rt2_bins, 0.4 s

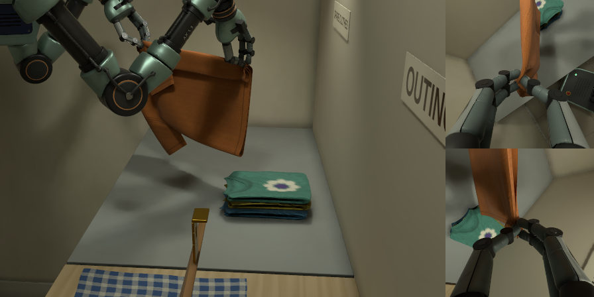R 603 -183 360, 50 29 -81, 76 30 58, 0, tips 0 -7 145, 12 4 146, -12 5 146. L 460 171 360, 46 -40 -79, -87 -36 -33, 0, tips 0 9 145, 12 -6 147, -12 -6 147. Base. Camera -113 -1464 628, 44 84 -33, 89 -45 2

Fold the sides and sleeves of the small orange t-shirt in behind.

0 114 135 127 134 128 136 255 128 128 128 128 128 128 128 128 128 108 132 127 112 152 130 255 128 128 128 128 128 128 128 128 128 128 128 128
